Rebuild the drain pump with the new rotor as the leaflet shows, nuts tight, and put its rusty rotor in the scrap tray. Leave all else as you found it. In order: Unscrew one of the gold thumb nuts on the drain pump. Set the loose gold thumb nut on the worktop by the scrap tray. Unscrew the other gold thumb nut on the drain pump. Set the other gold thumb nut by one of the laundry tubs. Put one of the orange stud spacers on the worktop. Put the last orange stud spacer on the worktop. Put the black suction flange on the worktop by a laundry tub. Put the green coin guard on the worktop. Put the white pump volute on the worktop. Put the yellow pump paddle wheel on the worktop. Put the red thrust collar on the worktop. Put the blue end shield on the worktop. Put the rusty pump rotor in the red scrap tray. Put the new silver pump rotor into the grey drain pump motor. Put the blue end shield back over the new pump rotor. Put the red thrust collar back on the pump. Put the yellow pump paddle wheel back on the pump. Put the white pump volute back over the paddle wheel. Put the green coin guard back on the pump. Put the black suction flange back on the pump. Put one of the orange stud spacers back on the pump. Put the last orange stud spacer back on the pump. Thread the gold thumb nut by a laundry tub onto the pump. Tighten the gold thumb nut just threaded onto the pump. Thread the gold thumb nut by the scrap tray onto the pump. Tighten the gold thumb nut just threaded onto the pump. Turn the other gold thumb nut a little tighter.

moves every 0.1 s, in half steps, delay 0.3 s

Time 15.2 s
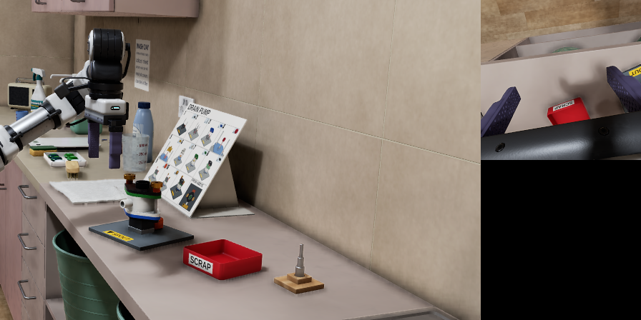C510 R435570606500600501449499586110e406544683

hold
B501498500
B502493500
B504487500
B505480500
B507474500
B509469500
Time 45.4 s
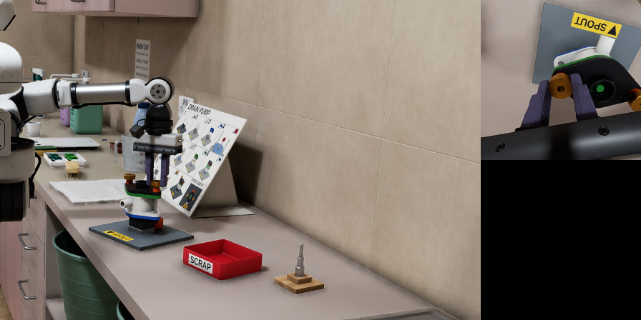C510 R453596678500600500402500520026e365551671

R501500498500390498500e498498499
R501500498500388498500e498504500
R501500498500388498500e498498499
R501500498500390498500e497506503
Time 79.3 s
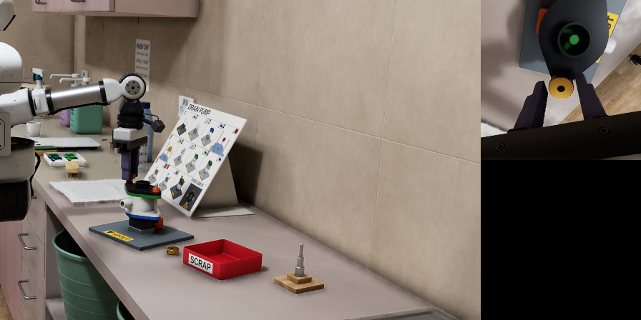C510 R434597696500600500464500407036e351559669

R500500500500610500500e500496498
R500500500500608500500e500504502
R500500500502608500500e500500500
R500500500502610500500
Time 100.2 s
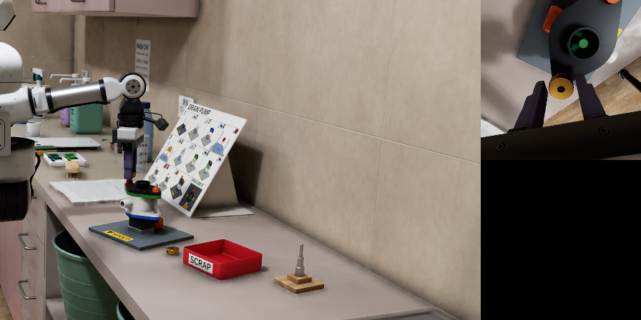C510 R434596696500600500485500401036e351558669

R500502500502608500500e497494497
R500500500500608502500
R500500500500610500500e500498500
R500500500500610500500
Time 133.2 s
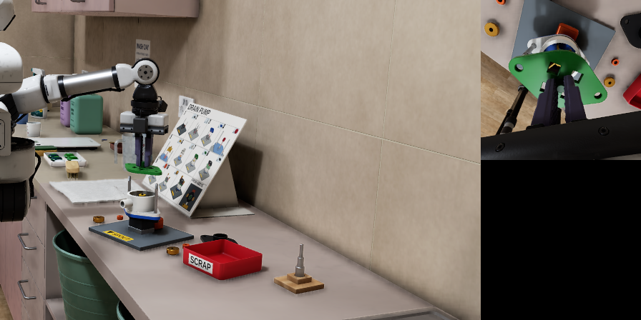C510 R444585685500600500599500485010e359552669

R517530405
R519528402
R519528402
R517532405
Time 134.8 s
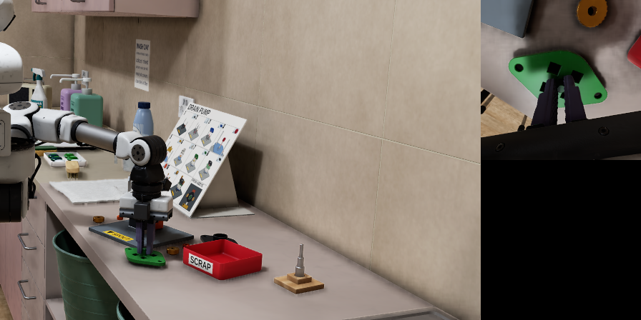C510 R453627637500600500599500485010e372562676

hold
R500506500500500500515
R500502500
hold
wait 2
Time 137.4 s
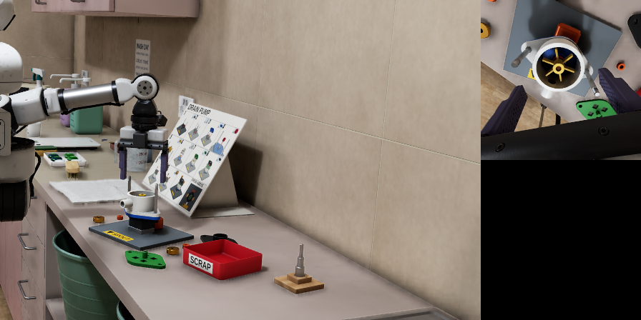C510 R444597686500600500599500485091e358559672

hold
hold
R500514498
R500530498
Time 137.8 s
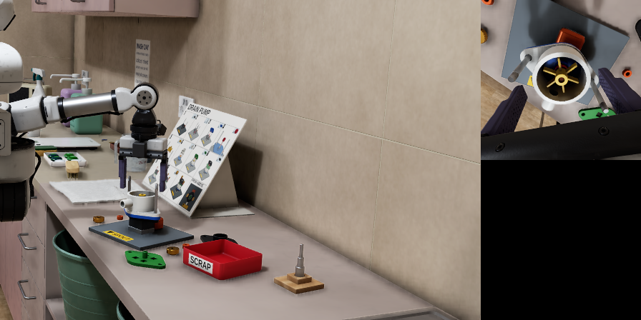C510 R444602687500600500599500485091e357563672

R500534500
R500530500500500500460
R500518500500502500460
R500508500500502500460
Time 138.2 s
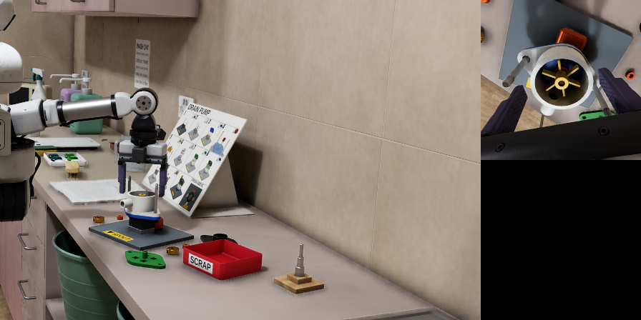C510 R443606687500600500599500485091e357564673

hold
R500500500500500500460
R500500500500500500460
R500500500500500500490
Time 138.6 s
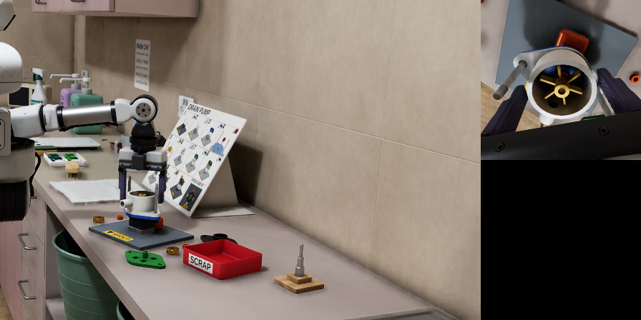C510 R443609687500600500599500484081e356566673

R500500500500500500490
R500500500500500500490
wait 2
R500482500
R500462498
R500442498
R500428500
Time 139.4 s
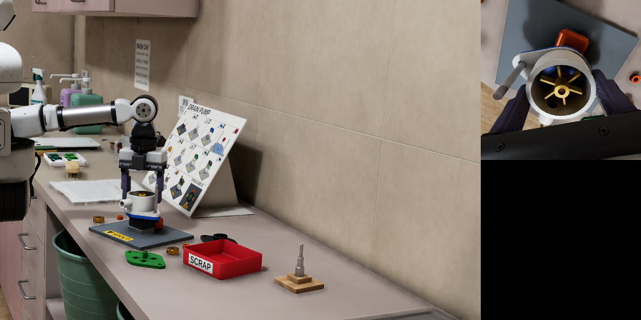C510 R443609687500600500599500484075e356566673

R500422500
R500422500
R501430504
R501442512
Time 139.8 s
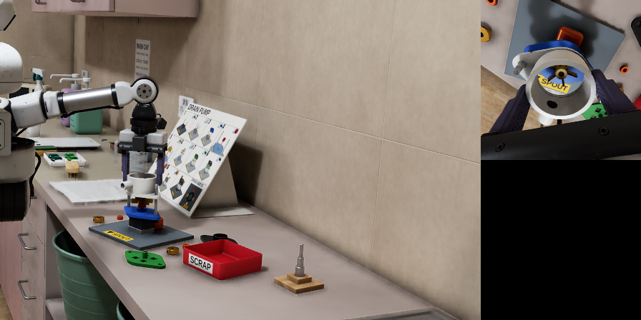C510 R443596687500600500599500484075e358560672

R500472533
R500498556
R500518581
R499526595
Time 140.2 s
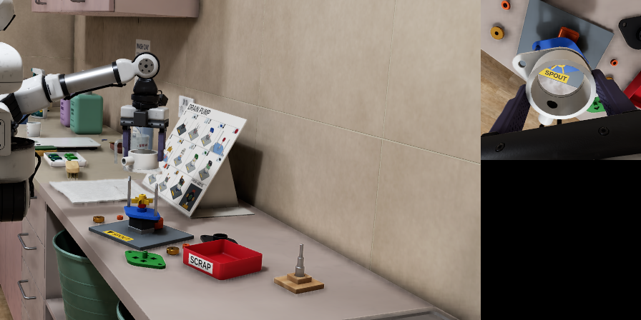C510 R444582689500600500599500484075e360553670

R500528599
R498530599502498500500
R499530601
R501532601
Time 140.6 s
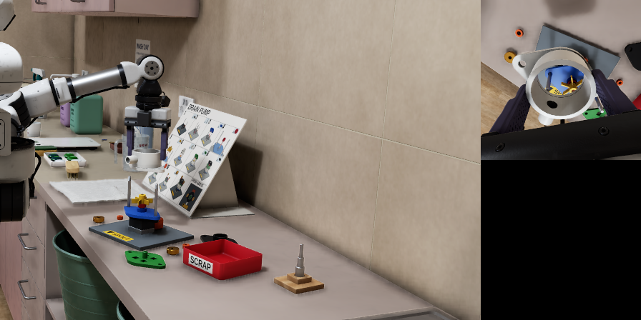C510 R443585707500600499599500484075e365555672

R501542593
R500558582
R499576560
R499592535
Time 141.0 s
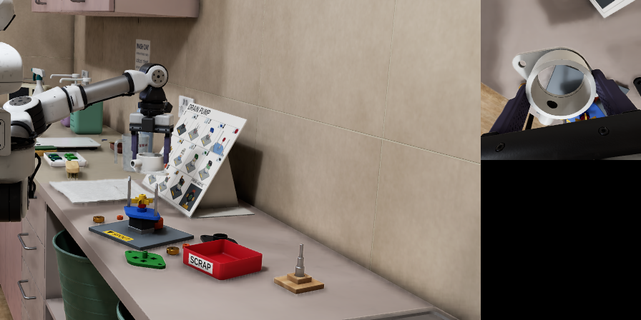C510 R443592728500600499599500485075e374559676

R500596516
R500588506
R500568500
R500548500
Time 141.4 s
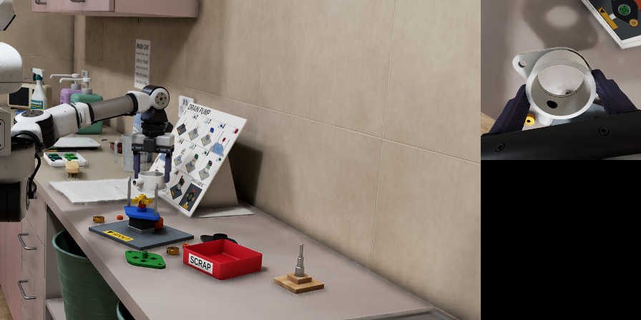C510 R443610739500600500599500485075e379566678

R500532500
R500522500
R500512500
hold
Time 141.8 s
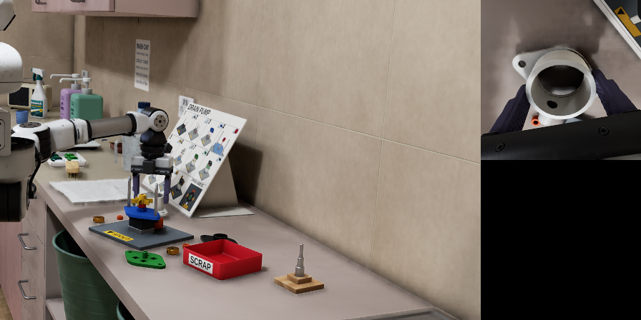C510 R443624739500600500599500485075e377574679

hold
R500504500500500500515
R500502500
hold
hold
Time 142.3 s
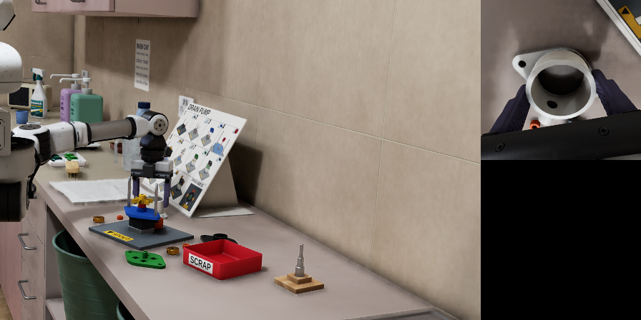C510 R443625739500600500599500485075e377575680

hold
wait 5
R500482500
R500460498
R501432496e505476497
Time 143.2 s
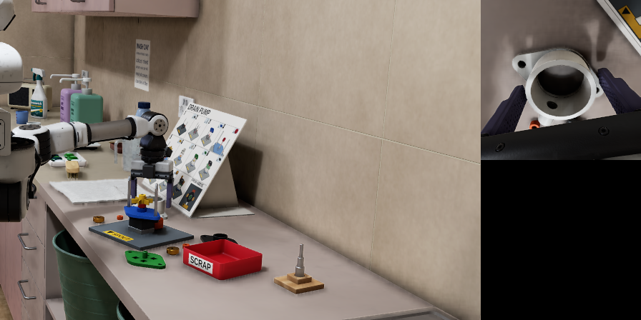C510 R443626739500600500599500485090e377576680

R501418489e505466495
R500424461e485462491
R501440430500500500460e462472489
R500450411500500500460e452460483
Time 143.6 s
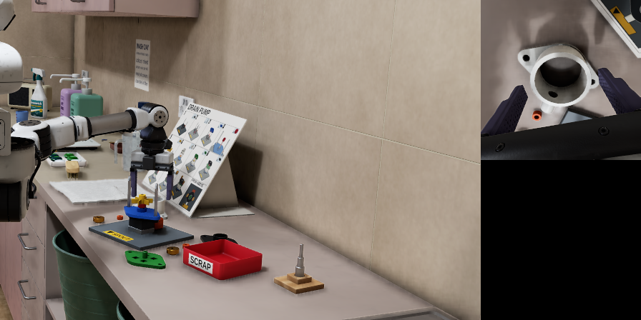C510 R443617739500600500599500485090e377572679

R500456403500500500460e451450477
R501460397498500500460e455456476
R500460395498500500464e462468481
R500460395
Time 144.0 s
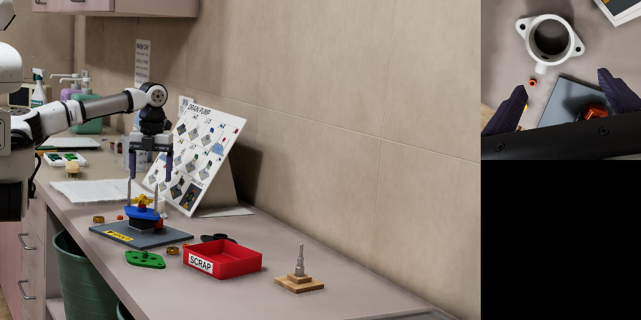C510 R443603726500600501599500485082e371564677

R501462399498500499500
R502476409
R502494425
R500528452
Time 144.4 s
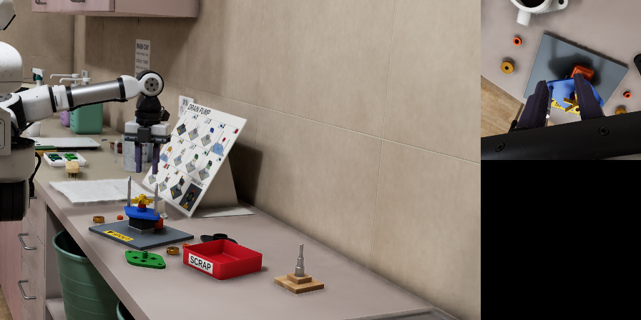C510 R443594704500600501599500485032e362556672

R500558477
R500560492498500500500
R500542498
R500520500
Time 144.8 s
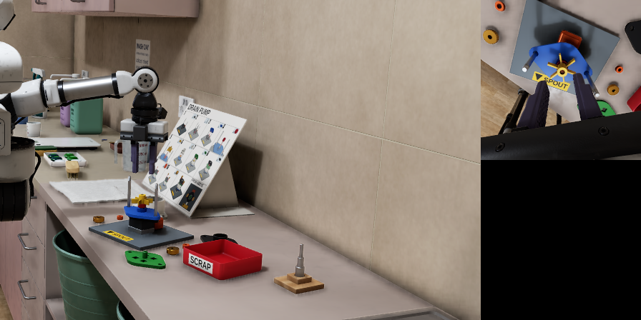C510 R444593688500600501599500485032e358554670

hold
hold
hold
R500510500
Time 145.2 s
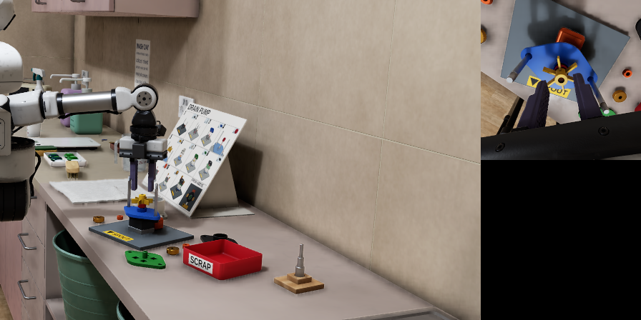C510 R444602687500600500599500485032e356558671

R500518500
R500520500
R500516500500500500468
R500510500
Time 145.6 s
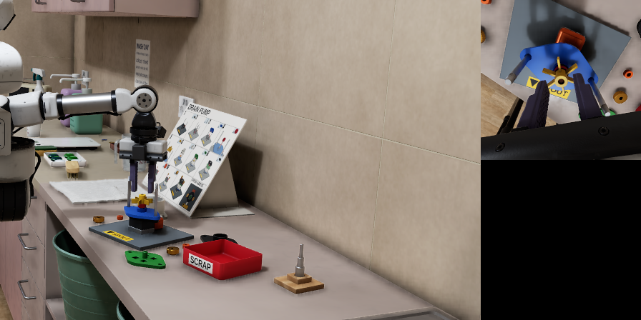C510 R444604687500600500599500485032e356558671

R500504500
hold
hold
hold
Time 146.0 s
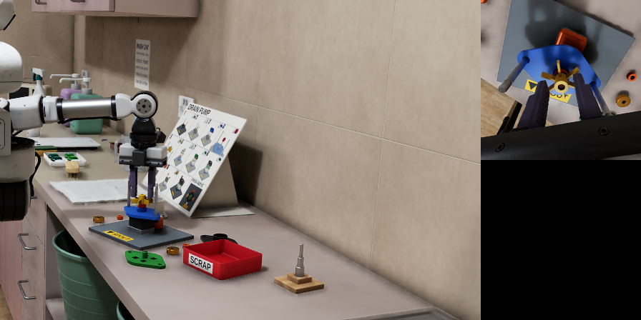C510 R444607687500600500599500485027e356560671

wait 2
R500498500
R500494500
R500492500
R500490500
R500486500
R500482500
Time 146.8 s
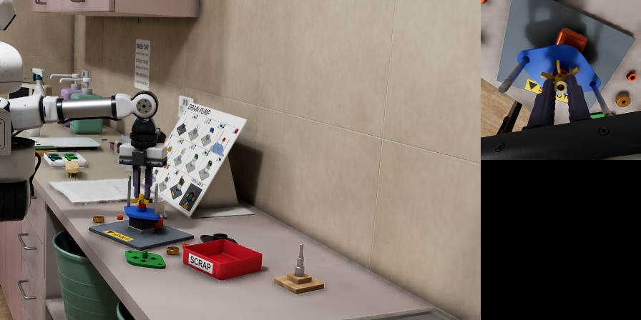C510 R444606687500600500599500485016e356560671

R501478498
R501472498
R500480500
hold
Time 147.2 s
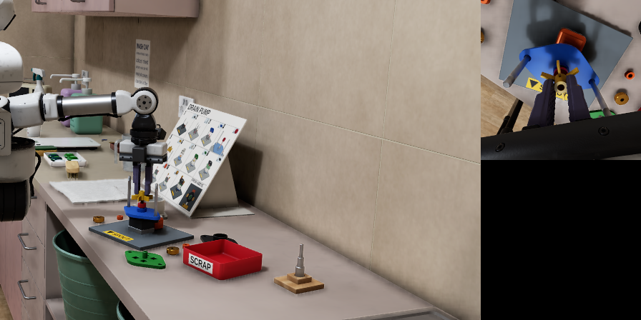C510 R444604687500600500599500485016e356559671

hold
R503490505500498500500
R508480515500494500500
R520490532500484500500
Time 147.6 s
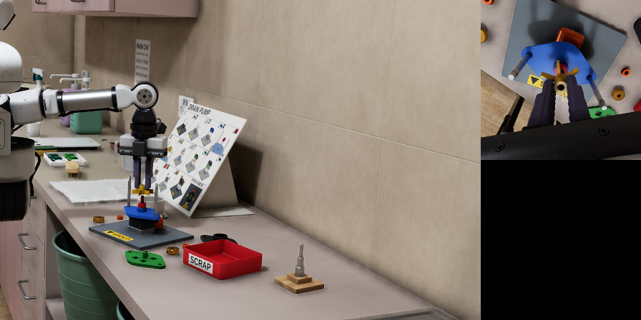C510 R444601687500600500599500485016e357557670

R532508552500476500500
R540522568500470500500
R544526576500466500500
R546526577502464500500
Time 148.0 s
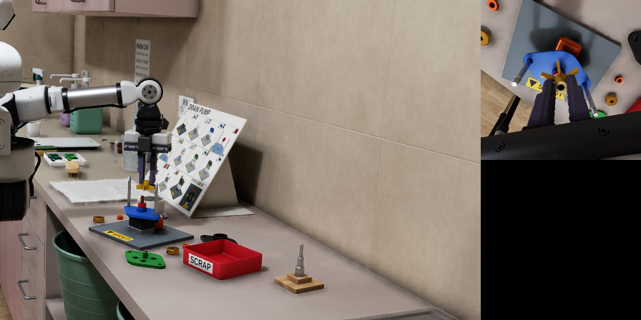C510 R447599692500600500600500493016e360555671

R546526575502466500500
R542540570502470500500
R536558561502474500500
R522576538502482500500
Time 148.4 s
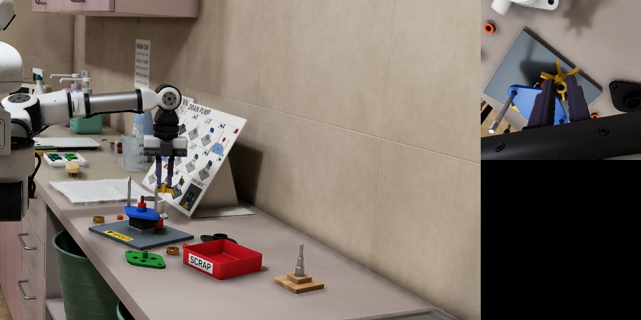C510 R456604708500600499598500518016e372557675

R508584516
R501570504
R500548500
R500532500
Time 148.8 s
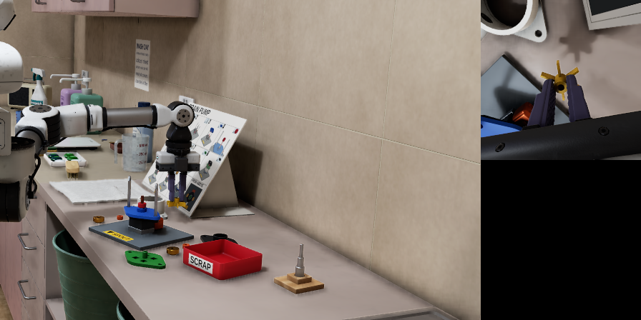C510 R463618719500600500594501534016e383563678

R498524500
hold
R500504500
hold
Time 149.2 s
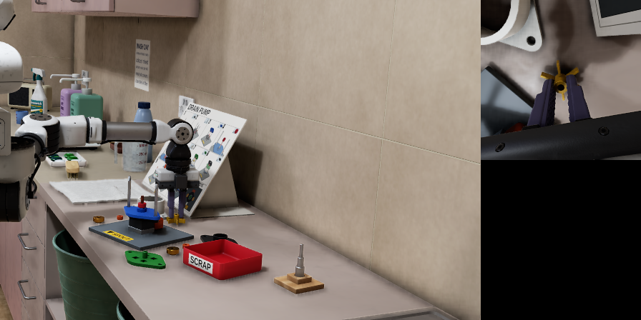C510 R463628719500600500594500534016e382569679

hold
R500504500500500500516
R500502500
hold
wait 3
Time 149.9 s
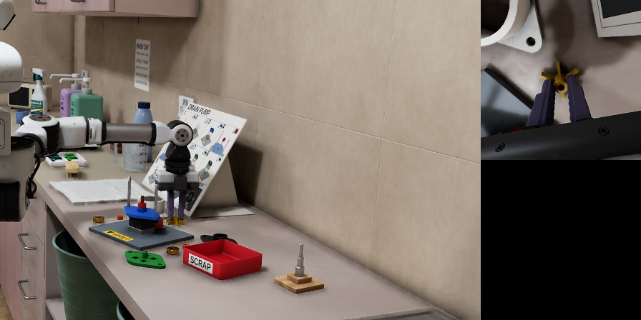C510 R463628719500600500594500534024e382569679

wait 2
R500484500
R500464498e500492498
R496444493500502500500e495482495
R490436484500506500504
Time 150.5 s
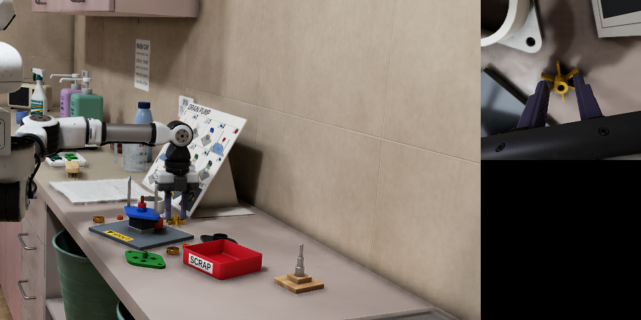C510 R463628719500600500594500534032e382569679

R478440462500516500500
R465452441500528500500
R455458429498532500500
R454460425498534500500
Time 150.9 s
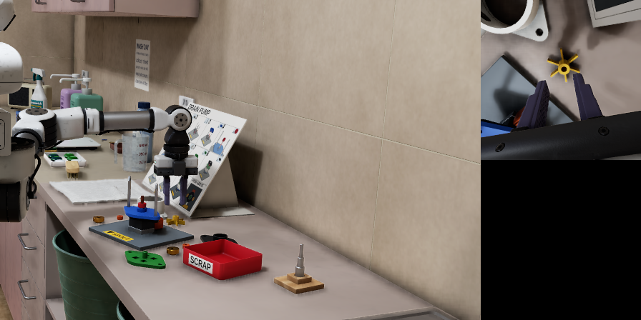C510 R461616716500600500595500530032e381565678

R456460422498536500500
R457462426498534500500
R461470436500528502500
R468480448500524500500
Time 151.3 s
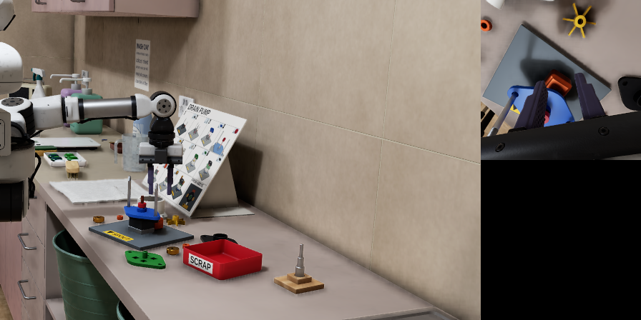C510 R452607701500600500600500507036e368559675

R482500468498516500500
R492514485
R499514494498502500500
hold
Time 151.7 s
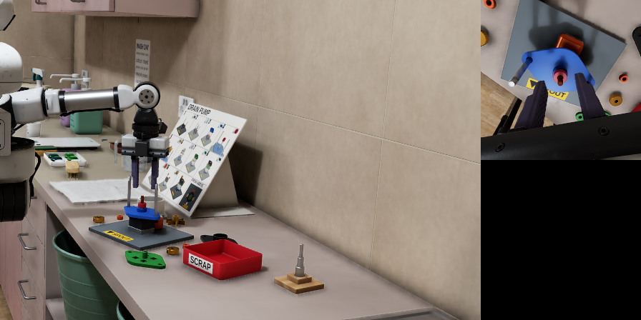C510 R444601688501600501599500486036e358556671

hold
hold
R500512500
R500524500
R500530500
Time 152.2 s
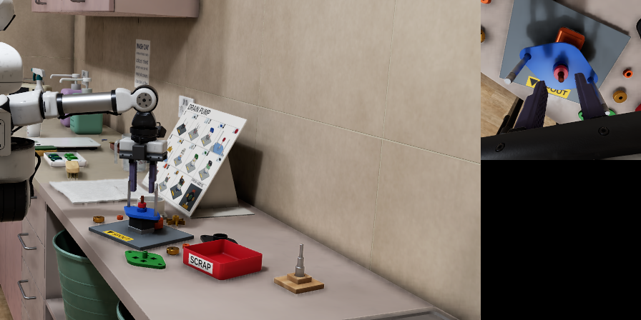C510 R444603687500600500599500485036e356557670

R498532500
R498528500
R500522500500500500464
R500514500
